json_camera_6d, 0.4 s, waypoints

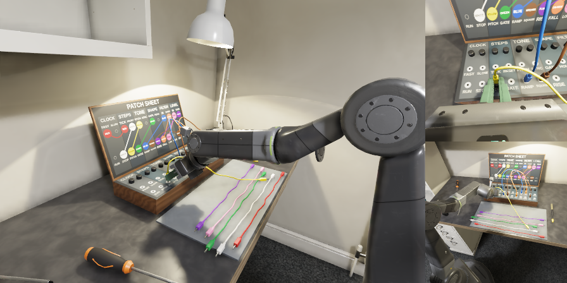R -135 111 735, -68 47 56, 49 -27 83, 10. Camera 1183, 5 -94 -33
{"arm": {"position": [-0.135, 0.111, 0.735], "rotation": [-0.542, -0.839, 0.051, 0.492, -0.268, 0.828], "gripper": 0.010}}

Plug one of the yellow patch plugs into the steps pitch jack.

{"arm": {"position": [-0.136, 0.131, 0.742], "rotation": [-0.560, -0.826, 0.070, 0.492, -0.264, 0.829], "gripper": 0.000}}
